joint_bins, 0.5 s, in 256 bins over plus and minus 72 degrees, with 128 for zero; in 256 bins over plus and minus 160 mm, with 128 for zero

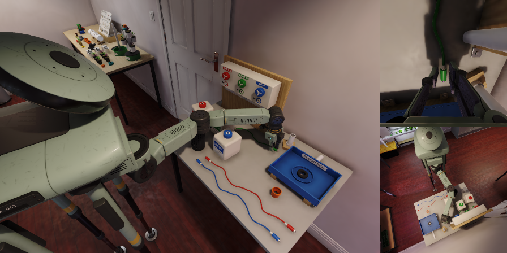R joints -25 86 84 57 101 82 -135, 938 -57 22, 19 -5 -98, 96 22 18, 24. Torso joints 614. Base. Camera 241 -507 864, 29 68 -67, 89 -45 -7

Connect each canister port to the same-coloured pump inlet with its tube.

128 128 128 128 128 128 128 0 128 128 128 128
